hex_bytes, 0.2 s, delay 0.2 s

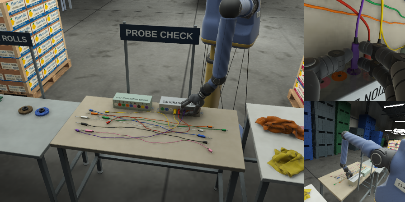R 229 1069 1525, -55 83 9, -82 -56 16, 7, tips 0 -14 176, 15 16 178, -15 16 177. Base. Camera 1123, 0 54 84, 100 0 0

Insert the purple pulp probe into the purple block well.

7DC7FB7FE800800800FFF800800800800800800800800800800800800
